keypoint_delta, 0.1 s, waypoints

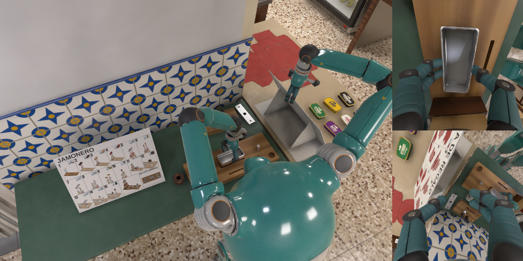R 420 990 881, -1 100 0, -50 -1 -87, 44, tips 0 -31 146, 12 30 147, -12 30 147. L 157 1264 733, 1 100 -9, 43 -9 -90, 50, tips 0 33 145, 12 -34 146, -12 -34 147. Base. Camera 1336, -1 82 57, 100 1 0

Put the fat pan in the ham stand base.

R500500500501499504497499496t500499500i500500500m500500500 L501504498493501517505497490t500478494i500518496m500518496 B500500500
